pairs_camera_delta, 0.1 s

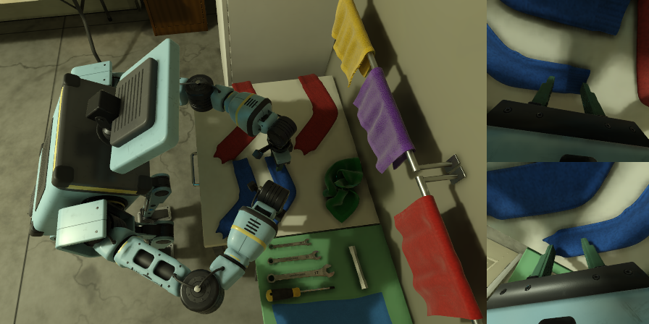R 86 188 1095, 1 45 89, 56 -74 37, 50. L 120 -3 1189, 1 44 90, -28 -86 42, 50. Base. Camera 1212, -1 -45 -90

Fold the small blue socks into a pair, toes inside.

R: position x=+0 y=+1 z=+3 | L: position x=+0 y=+2 z=+2 rotation rx=+0.0 ry=+0.1 rz=+0.1
